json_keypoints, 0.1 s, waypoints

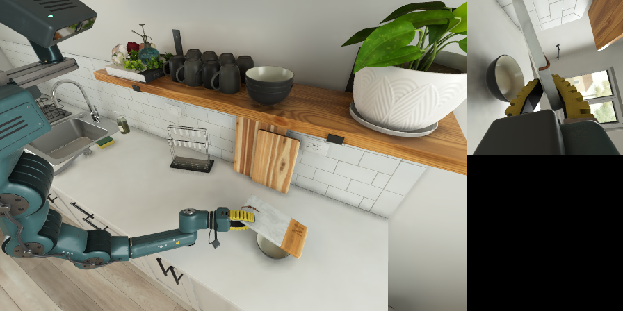R 273 -460 168, 25 -97 -4, 1 -4 100, 11. Base. Camera -181 -513 843, 75 20 -63, 25 -97 -1
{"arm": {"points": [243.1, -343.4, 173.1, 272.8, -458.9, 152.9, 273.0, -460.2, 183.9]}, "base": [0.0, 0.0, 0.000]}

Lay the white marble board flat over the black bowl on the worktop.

{"arm": {"points": [238.5, -361.6, 160.6, 268.4, -477.7, 148.2, 268.2, -477.9, 171.4]}, "base": [-0.1, -0.1, 0.000]}
